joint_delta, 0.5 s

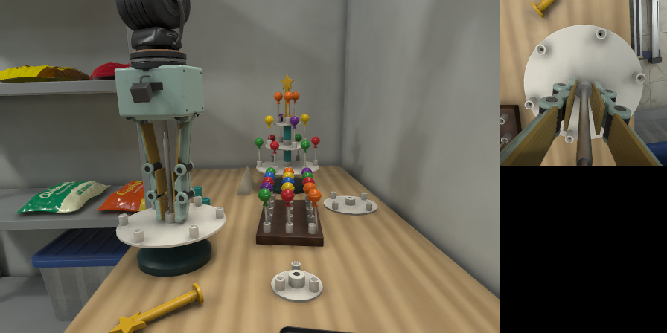R joints 32 51 107 0 22 -16, 669 -393 100, 0 0 -100, 26 96 0, 23. Torso joints 221. Base. Camera 125 -542 296, 97 1 -23, 0 -100 -3

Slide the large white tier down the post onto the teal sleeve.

R499501502495495505491 B500500500
